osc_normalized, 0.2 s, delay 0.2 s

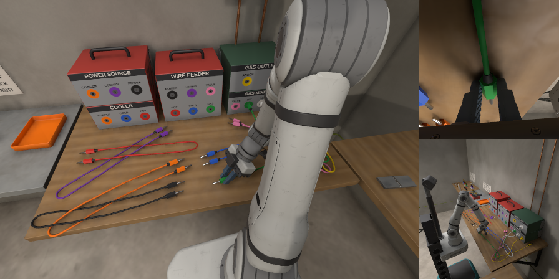R 351 -21 17, -6 50 -86, -99 -12 0, 18. Base. Head -15 47. Camera 1 130 624, 66 -17 -73, -25 -97 0

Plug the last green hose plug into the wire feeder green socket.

[0.044, -0.034, 0.182, 0.006, -0.002, -0.248, 1.00, 0.000, 0.000, 0.000, 0.000, 0.000]
